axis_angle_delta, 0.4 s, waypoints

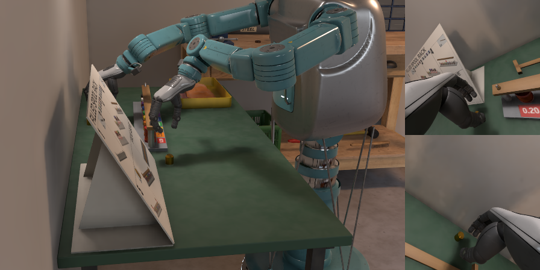R 715 -82 67, 15 -4 -99, 97 -20 15, 39, tips 15 20 124, 21 73 125, 4 74 126. L 541 217 91, 3 1 -100, -85 -52 -4, 39, tips 15 -20 125, 21 -74 126, 5 -74 126. Base. Camera 691 1512 535, -18 -92 -34, -98 18 3

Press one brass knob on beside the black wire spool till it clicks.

right position: 2.3 0.2 -2.2; rotation: -0.07 -0.87 -0.49 0.4; gripper: 3.9; thumb: 0.0 -0.1 0.0; middle: 0.0 0.0 0.0
left position: -0.5 4.0 -3.4; rotation: 0.05 0.01 1.00 8.4; gripper: 3.9; thumb: 0.0 0.0 0.0; index: 0.0 0.0 0.0; middle: 0.0 0.0 0.0
base: -0.1 -0.1 0.0
